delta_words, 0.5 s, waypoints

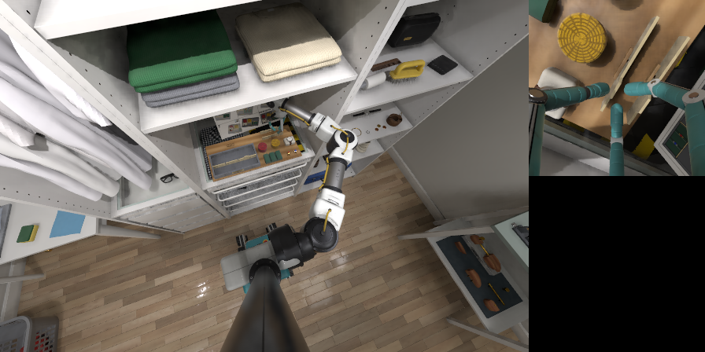R 78 895 684, -1 100 -1, -30 1 95, 20, tips 0 -16 200, 14 9 199, -14 8 199. Base. Camera 1027, 0 92 39, 100 0 0

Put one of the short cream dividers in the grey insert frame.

R right 2 down 26 away 2 tipaway 1 tipright 1 open 1t500500500i500500500m499500500 B500500500
